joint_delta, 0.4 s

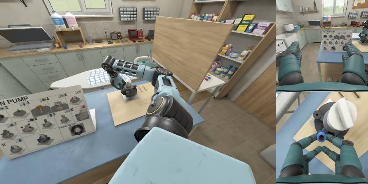R joints 38 75 -32 94 -117 101 9, 442 -519 978, 1 -28 -96, -100 -2 0, 13, tips 19 -16 130, 19 14 130, -19 5 128, -19 -7 128. L joints -7 27 63 131 109 -84 55, 367 365 1201, 78 -63 -7, -63 -77 -6, 112, tips 19 66 131, 19 -66 131, -19 -66 131, -19 66 131. Torso joints 716. Base. Head -65 42. Camera 83 -73 1424, 31 -68 -67, -91 -42 0

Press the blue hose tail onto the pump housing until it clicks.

R512499505497512517493487t499512496i500482492m500491496r500509496 L501502501499501500502500 B500500500
